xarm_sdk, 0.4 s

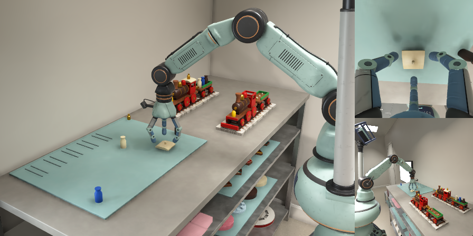R 561 127 54, 0 0 -100, -42 -91 0, 74, tips 0 -45 146, 39 22 147, -39 22 147. Base. Camera -189 1202 683, 50 -78 -39, -84 -54 1
arm.set_servo_cartesian([561.4, 126.8, 53.8, 179.8, -0.1, -24.8])
arm.set_gripper_position(443)
arm.move_thumb(0.0, -45.4, 146.5)
arm.move_index(38.9, 22.2, 146.8)
arm.move_middle(-38.8, 22.5, 146.7)
base.move(0.0, 0.0, 0.0)

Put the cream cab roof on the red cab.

arm.set_servo_cartesian([562.4, 127.8, 45.8, 179.9, -0.2, -24.8])
arm.move_thumb(0.0, -45.0, 146.5)
arm.move_index(39.3, 22.3, 146.8)
arm.move_middle(-39.1, 22.7, 146.7)
base.move(0.0, 0.3, 0.0)
